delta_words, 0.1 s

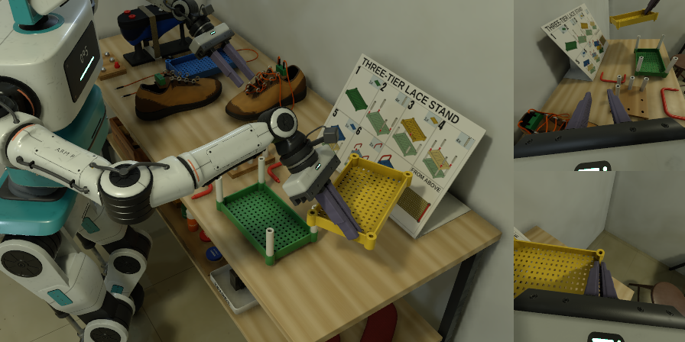R 179 788 754, 57 75 -34, -51 0 -86, 3. L -43 803 1366, 65 58 -50, -61 0 -79, 38. Camera 979, -1 64 77, 100 1 0

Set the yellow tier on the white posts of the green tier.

R right 11 up 33 away 7 ccw 9 tipright 1 close 3 L right 0 tipaway 0
